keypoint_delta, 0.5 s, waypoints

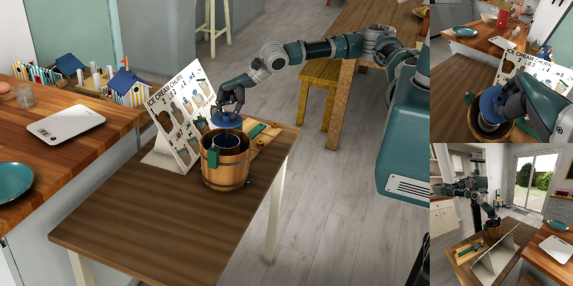R 49 644 1099, -16 92 -35, -91 0 42, 11, tips 16 29 124, 15 65 125, 6 45 63, -10 43 56, -22 42 51. Base. Camera 890, 1 56 83, 100 -2 0

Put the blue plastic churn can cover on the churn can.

R502514500487499504507499495t502513497i502488496m500500500r500499500l500500500 B500500500
